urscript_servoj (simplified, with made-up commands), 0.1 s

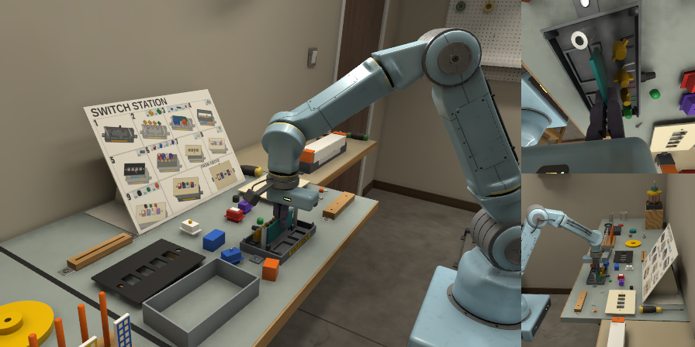R joints -28 25 1 103 -17 61 101, 484 230 47, -1 0 -100, 100 2 -1, 3. Torso joints 404. Camera 125 903 437, 49 -80 -34, -84 -54 5
servoj([-0.4833, 0.4301, 0.0162, 1.8059, -0.2901, 1.0640, 1.7655])
rq_move(245)
set_torso([0.404])

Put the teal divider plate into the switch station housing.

servoj([-0.4824, 0.4286, 0.0162, 1.8115, -0.2879, 1.0583, 1.7659])
rq_move(255)
